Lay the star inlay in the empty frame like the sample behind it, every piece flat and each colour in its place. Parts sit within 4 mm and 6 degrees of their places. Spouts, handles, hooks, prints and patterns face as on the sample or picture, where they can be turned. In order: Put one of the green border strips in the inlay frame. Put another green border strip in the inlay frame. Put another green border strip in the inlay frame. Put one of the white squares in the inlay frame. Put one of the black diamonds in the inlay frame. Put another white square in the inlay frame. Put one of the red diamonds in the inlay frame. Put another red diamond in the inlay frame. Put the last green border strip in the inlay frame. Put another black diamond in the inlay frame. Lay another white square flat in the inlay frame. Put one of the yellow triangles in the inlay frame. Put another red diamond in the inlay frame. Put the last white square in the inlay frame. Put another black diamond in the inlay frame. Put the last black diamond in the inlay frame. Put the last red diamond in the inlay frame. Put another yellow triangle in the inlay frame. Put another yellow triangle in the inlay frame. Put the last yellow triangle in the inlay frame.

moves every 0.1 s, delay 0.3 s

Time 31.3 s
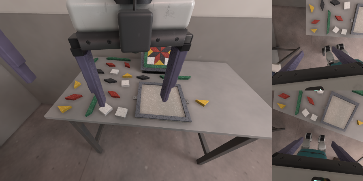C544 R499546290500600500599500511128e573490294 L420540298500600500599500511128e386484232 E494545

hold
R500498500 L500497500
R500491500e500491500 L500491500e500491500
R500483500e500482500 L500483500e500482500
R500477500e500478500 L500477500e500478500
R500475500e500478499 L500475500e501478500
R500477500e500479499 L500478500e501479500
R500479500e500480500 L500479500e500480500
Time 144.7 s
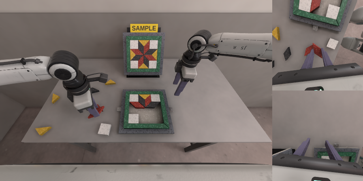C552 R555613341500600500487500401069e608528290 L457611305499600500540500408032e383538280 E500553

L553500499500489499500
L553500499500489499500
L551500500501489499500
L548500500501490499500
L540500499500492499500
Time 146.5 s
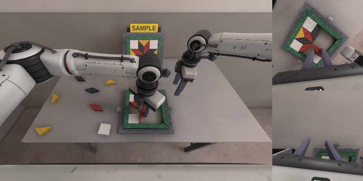C552 R555613341500600500487500401069e608527290 L509613305500600500571500430032e434542305 E500553

L500506500
L500506500
L499506499
L498506498
hold
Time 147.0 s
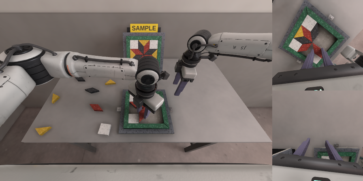C552 R555613341500600500487500401069e608527290 L508615304500600500571500430032e433544304 E500553

hold
hold
L500500500500500500510
L500500500500500500508
hold
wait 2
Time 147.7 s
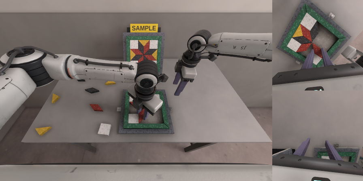C552 R555613341500600500487500401069e608527290 L508617304500600500571500430032e433545304 E500553

hold
L500496500
L500490500
L495489503500501500515
L487493509500503500500
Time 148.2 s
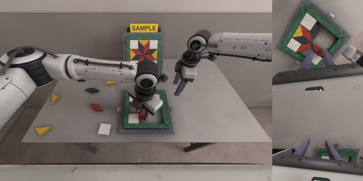C552 R555613341500600500487500401069e608527290 L508617304500600500571500430040e433545304 E500553

L476497516500505500500
L466499523500508500500
R495500497 L459500527500509500500
R486500492 L455500529500510500500
R475500486 L453500530500511500500e465493488
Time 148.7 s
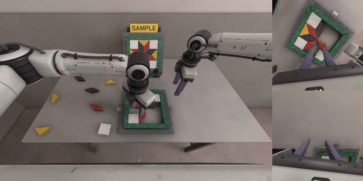C552 R555613341500600500487500401069e608527290 L500613309500600500567500425053e427543304 E500553

R465500480 L453500531500510501500
R458500476 L454500531500510501500
R454500474e478495513 L454500530500511500500
R452500473 L454500530500511500500
R452499473 L454500531501511501500
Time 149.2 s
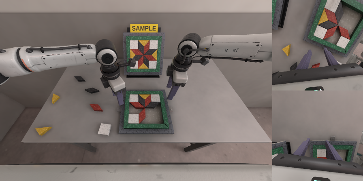C552 R542613334500600500487500401069e604527293 L475614325500600500551500414055e407540297 E500553

R453500473 L454500531501511501500
R453500472 L454500530500510500500
R453500472 L454500530500510500500e492497494
R452500473 L454500530501511501500e496496498
R452501473e457501508 L454501531501511501500e498498499
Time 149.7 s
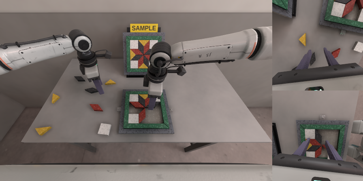C552 R516613318501600500487500401069e588525301 L449613342500600500532500405055e396540291 E500553

R453501473e456500505 L454500531501511500500e502500502
R453499474 L456499530501510500500
R453500472 L459500528501510501500
R454500474 L466501523501509501500
R457500476 L475503517501506501500
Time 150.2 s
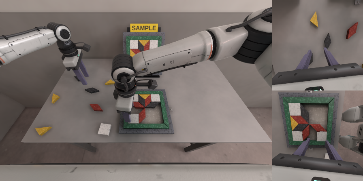C552 R490613303501600500487500401069e565525306 L423613359501600500513499401055e394539290 E500553

R464501480 L485504511501504501500
R474503485 L495503505
R485504491 L499502502
R494503496
hold
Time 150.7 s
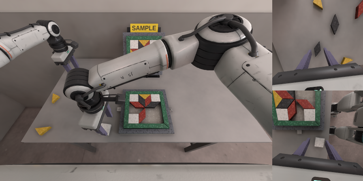C552 R467614290501600500487500401069e540528303 L409614368500600500501500400055e400540294 E500553

hold
hold
hold
R499505500
R498510500
R499512500500499500500
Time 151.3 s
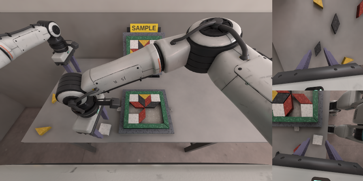C552 R465615288500600500487500401069e536529302 L409615368500600500501500400055e400540294 E500553

R500512500
R500509500
R499505500
hold
R500501500
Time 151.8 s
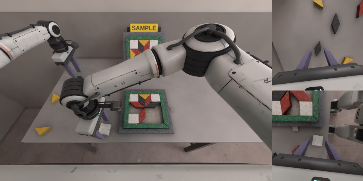C552 R464620288500600500488500401069e535531302 L409615368500600500501500400055e400540294 E500553

hold
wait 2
R500500501500500500460
R500500501500500500460
R500500500500500500460
R500500500500500500460
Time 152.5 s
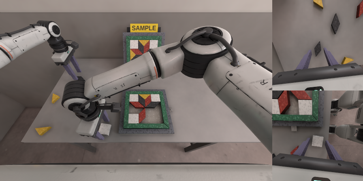C552 R464621288500600500488500401069e535532302 L409615368500600500501500400055e400540294 E500553

R500500500500500500460
R500500500500500500490
R500496500500500500490
R500490500500500500490
R506484501
R515482502
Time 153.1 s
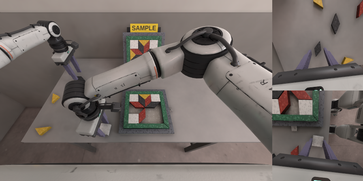C552 R464621288500600500488500401047e535532302 L409615368500600500501500400055e400540294 E500553

R527484504500499500500
R538487507500497500500
R546491508499497500500
R550496508499497499500
R552500508500497499500
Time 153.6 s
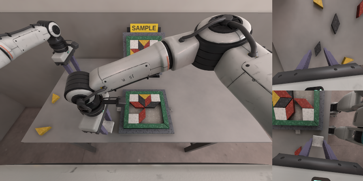C552 R471613289500600500489500401047e542527303 L409615368500600500501500400055e400540294 E500553

R552500509500497499500
R551500509500497499500e549494493
R551500509500497499500e549494489
R550500508499498499500e550495485
R547500508499498499500
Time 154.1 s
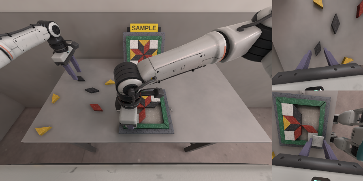C552 R498611294499600500495500400047e570524305 L409615368500600500501500400055e400540294 E500553

R539501506500498499500
R528503504500498499500
R517503503
R507502502
R501501501
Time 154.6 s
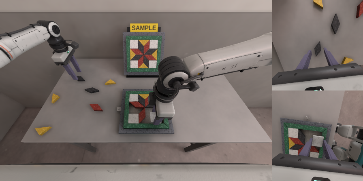C552 R524611299499600500499500400047e596522297 L409615368500600500501500400055e400540294 E500553

hold
R500500500
hold
hold
hold
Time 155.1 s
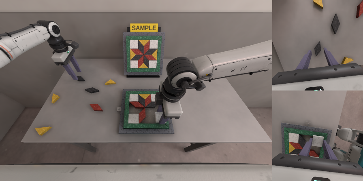C552 R528612300500600500500500400047e600523295 L409615368500600500501500400055e400540294 E500553

R497501501 L500505500
R495502501 L500510500
R494502502 L500512500
R495502502 L500511500
R498503501 L500509499
R500504500 L500506500
R500505500
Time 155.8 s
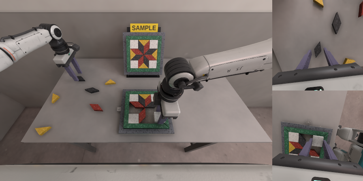C552 R527613300500600500500500400047e598523296 L409618368500600500501500400055e401542294 E500553

R500506500 L500500500
R501506499
R502505498
L500500500
hold
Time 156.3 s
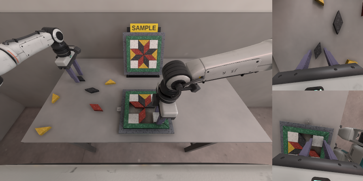C552 R526616300500600500500500400047e597525297 L409621368500600500501500400055e401543294 E500553

hold
R500500500500500500510 L500500500500500500460
R500500500500500500508 L500500500500500500460
L500500500500500500460
hold
L500500500500500500462
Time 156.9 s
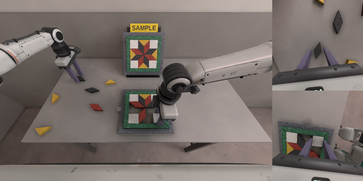C552 R526617300500600500500500400047e598526296 L409621368500600500501500400055e401543294 E500553

hold
R500497500 L500496500
R500490500 L500490500
R505487499500500500540 L505484497500501500500
R514491497500500500540 L513482492500502500500e490488495
R525494496500500500540 L524483485499505500500
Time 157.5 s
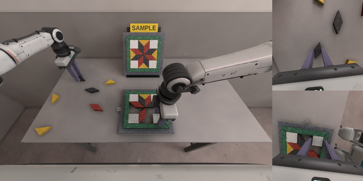C552 R526617300500600500500500400055e598525296 L409620368500600500501500400032e401543294 E500553

R535495495500500500540 L534486479499507500500
R542494493500500500537e538497468 L541492475500509500500
R546494492e541497461 L545496473500509499500
R547494492 L546499471499509499500
R548494493 L547500471499510499500
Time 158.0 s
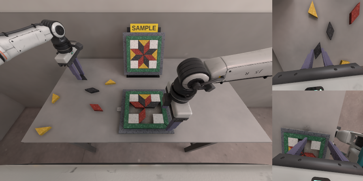C552 R537612298500600500500500400095e609523289 L419612362499600500494500400032e396538291 E500553

R547494493 L547501472499510499500
R547494492 L546500472499510500500e510499507
R546494493 L546500472499510500500e513498509
R543494494 L546500472500509499500e515500510
R536495495 L546500472500509499500e516501510
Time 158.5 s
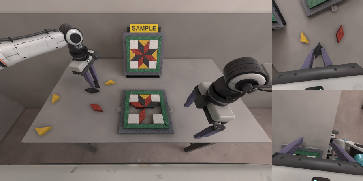C552 R563609294499600500500500400128e630526263 L444612347500600501476501403032e395539290 E500553

R526496496 L546499472500510500500e521501512
R516498498 L546500472499510500500e525502513
R507499499 L546500472499510499500e528502513
R502500500 L546500472499510499500e529502512
L546500472500509500500e533499512
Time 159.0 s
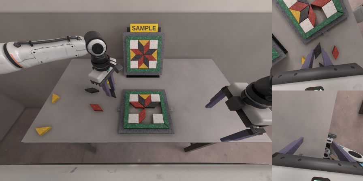C552 R584605291499600500500500400128e638533239 L470611332500600501458501409032e404538296 E500553

L546500473500509500500
L546500473500510499500
L544500473500509499500
L541500475500509500500
L535500479500507500500
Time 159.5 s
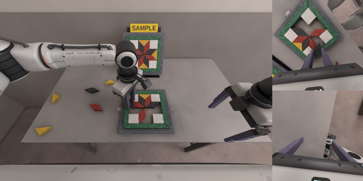C552 R586605291500600500500500400128e638533238 L495611316499600500442500418032e422539303 E500553

L526502484500505499500
L515503491500503499500
L506503497
hold
hold
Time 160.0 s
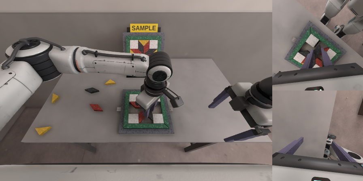C552 R585605291500600500500500400128e638533238 L516612304500600500431500428032e441540305 E500553

hold
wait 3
L498502502
L496504503
L497505502
L499505501
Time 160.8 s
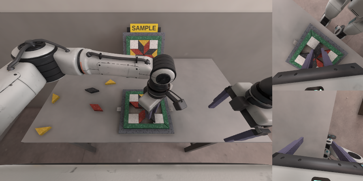C552 R586605291500600500500500400128e638533238 L517613303500600500430500429032e442541305 E500553

L500505501
L500506500
L500506500
L500505500
hold
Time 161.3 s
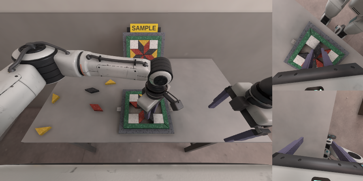C552 R586605291500600500500500400128e638533238 L516616304500600500430500429032e441542305 E500553

L500501500
hold
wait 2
L500500500500501500510
L500500500500501500508
hold
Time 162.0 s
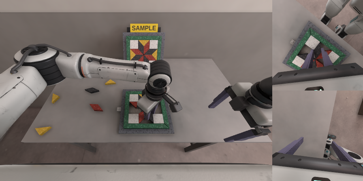C552 R586605291500600500500500400128e638533238 L516617304500600500430500429032e441544305 E500553

hold
hold
hold
L500496500
L500489500
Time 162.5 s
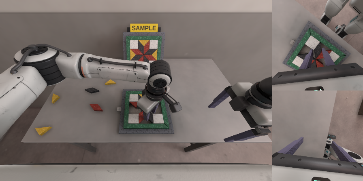C552 R586605291500600500500500400128e638533238 L516617304500600500429500429040e441544305 E500553

L495488503500499500515
L486493507500498500500e486491501
L474497513500497500500e476493500
Re500498500 L464499518500496500500
L457500521500495500500
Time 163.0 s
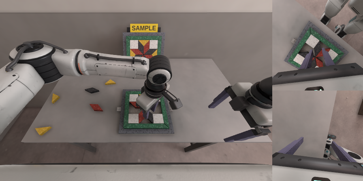C552 R585605291500600500500500400128e638533238 L515614305500600500430500428040e440542305 E500553

L454501523499495500500
L453501524499495500500
L452499525500494501500
L452500524500494501500
L452500524500495500500
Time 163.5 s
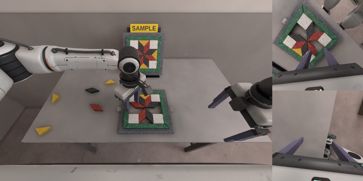C552 R586605291500600500500500400128e638533238 L493614316501600500436500423055e421540303 E500553

L452500524500495500500
L452500525501494501500
L452500525501494501500
L452500525500495501500e481496487
L454500523500495500500e483494488
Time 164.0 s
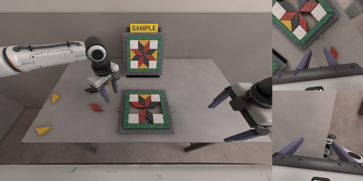C552 R586605291500600500500500400128e638533238 L466613329501600500445500417055e401539294 E500553

Re500501500 L457500522500495500500
L464501518500496501500
L474502514501497501500
L484505508
L493503503500499500500
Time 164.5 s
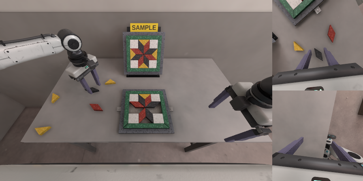C552 R586605291500600500500500400128e638534238 L441613342501600500454500411055e391537287 E500553

hold
L501501500
hold
hold
hold
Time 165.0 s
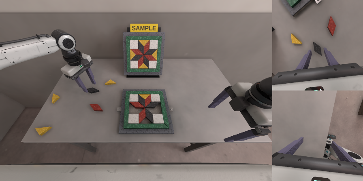C552 R586605291500600500500500400128e638533238 L435615345500600500456500410055e389538286 E500553

L500504500
L500509500
L500512500
L500512501
L500509501
L500506500
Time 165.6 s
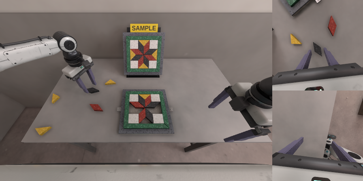C552 R586605291500600500500500400128e638533238 L435617345500600500456500410055e389539286 E500553

hold
hold
hold
L500500500500499500460
L500500500500499500460
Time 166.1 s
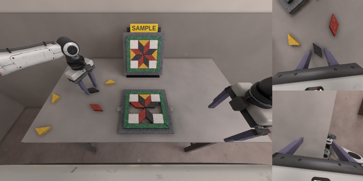C552 R586605291500600500500500400128e638533238 L435621345500600500456500410055e390541286 E500553

L500500500500500500460
hold
L500500500500500500460
L500500500500500500467
hold
hold
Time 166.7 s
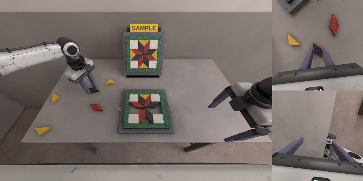C552 R586605291500600500500500400128e638533238 L435621345500600500456500410033e390541286 E500553

L500496500
L500490500
L505484498500499500500
L513482493500497500500
L524484487500495500500
L534487483500494500500
L541491479500493500500
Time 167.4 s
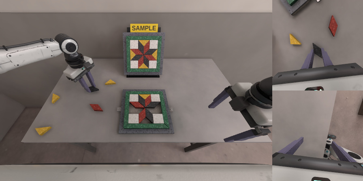C552 R586605291500600500500500400128e638533238 L436617344500600500457500410032e390539286 E500553

L545496477500491500500
L546499476499491500500
L547501475499491500500e524499516
L547501476500491499500
L546500476500491499500
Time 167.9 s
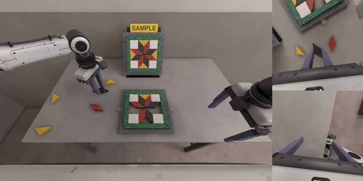C552 R586605291500600500500500400128e638533238 L455611335500600501469501405032e394538290 E500553

L546499476499491500500
L546500476499491500500
L545500477500491499500
L542500479500492499500e534500510
L535500482500493499500
